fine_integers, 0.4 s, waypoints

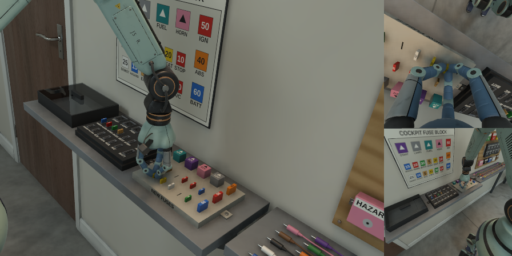R 352 -277 34, 0 0 -100, 27 96 0, 3, tips 0 -13 146, 7 5 146, -6 4 146. Base. Camera -297 -698 552, 80 40 -44, 49 -86 11
35235,-27666,3385,4294,31114,-11,318,0,-1261,14610,683,479,14576,-644,444,14561,0,0,0

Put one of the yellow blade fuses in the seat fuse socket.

35235,-27666,4185,4050,31188,10,3803,0,1725,12564,-2550,-1470,11290,2438,-1432,11375,17,28,0
